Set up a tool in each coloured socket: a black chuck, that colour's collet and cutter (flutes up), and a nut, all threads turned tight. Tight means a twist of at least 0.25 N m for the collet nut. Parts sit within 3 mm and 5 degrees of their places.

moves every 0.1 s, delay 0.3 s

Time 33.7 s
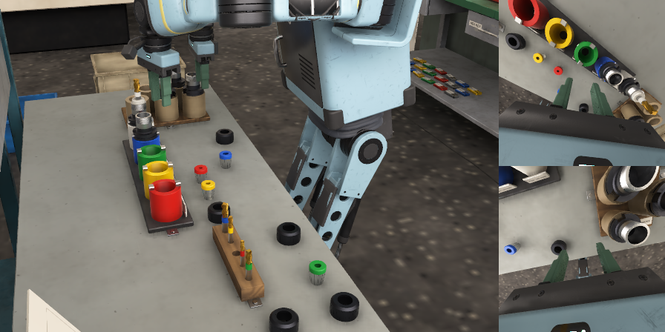C529 R469652633500600500470500595054e445569702 L450638564500600500433500574035e501564507

R513511459 L526514452500488500500e538506469
R513510459 L526514452500488500500e540506472
R513510458 L526513453500487500500
R512510458 L526513453500487500500
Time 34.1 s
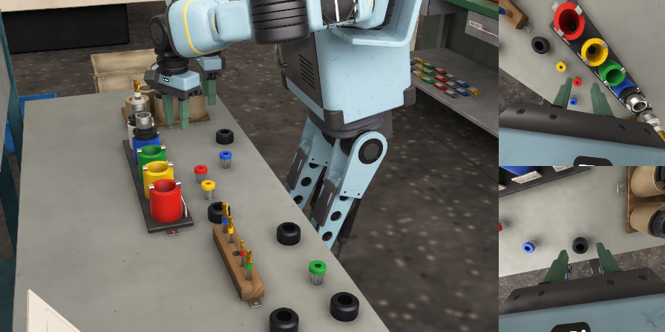C529 R475657615500600500470500595054e442574680 L462644543500600500420500560035e517566492

R513512459 L526515452500487499500
R512513460 L526514453500487499500
R511513464 L525513454499488500500
R510512469 L524512457499488500500e536504491
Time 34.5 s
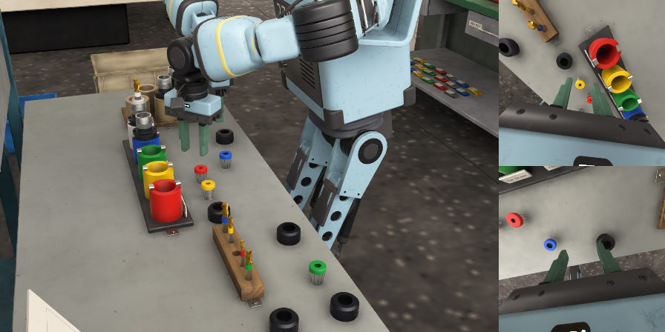C529 R481662597500600500470500595054e445579661 L473650522500600501410500543035e536570482

R507512477 L520511464500490500500e529502494
R505512484 L515508471500492500500
R503510491 L510506481500495500500
R501507495 L506503488499497500500
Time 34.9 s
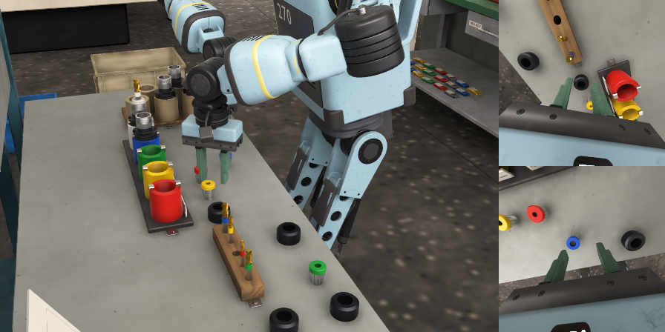C529 R485667583500600500470500595054e450585647 L483655504500600500404500527035e551572478

R500504498
hold
hold
L500500500
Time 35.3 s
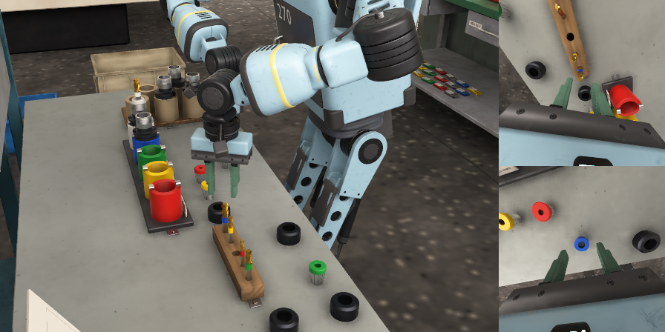C529 R486670580500600500470500595054e452587645 L486657498500600500402500521035e556573477

hold
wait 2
R500504500 L501506500
R501509500 L502513500501500500500
R501516500 L502523500
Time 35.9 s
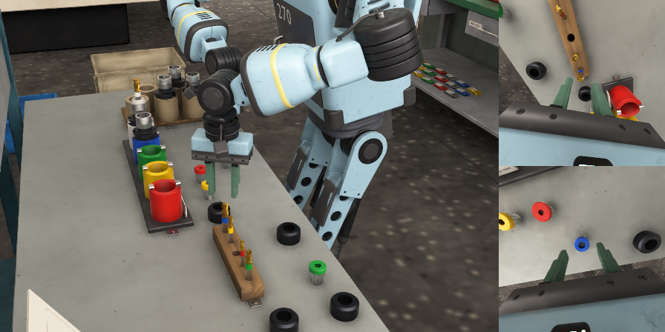C529 R486670580500600500470500595054e452587645 L486657498500600499402500521035e556573477

R501519500 L501528500
R501516500 L500524500
R500510500 L500516500
R500505500 L500508500
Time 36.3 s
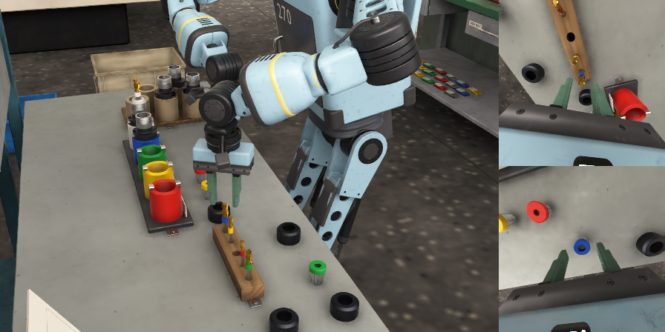C529 R486676581500600500470500595054e453591644 L487665498500600500402500522035e554576478

hold
R500500500
R500500500500500500468 L500499500500500500472
hold
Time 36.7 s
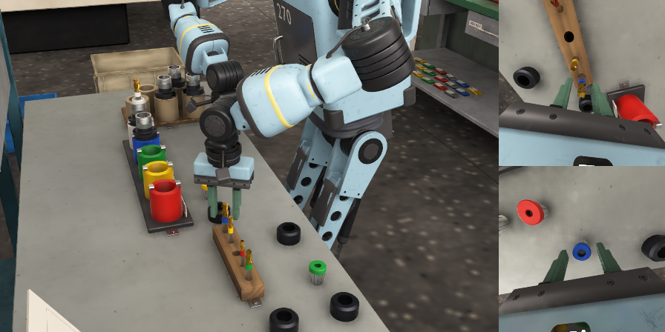C529 R486679581500600500470500595054e453593644 L487670498500600500402500522035e552577478

hold
hold
hold
hold
hold
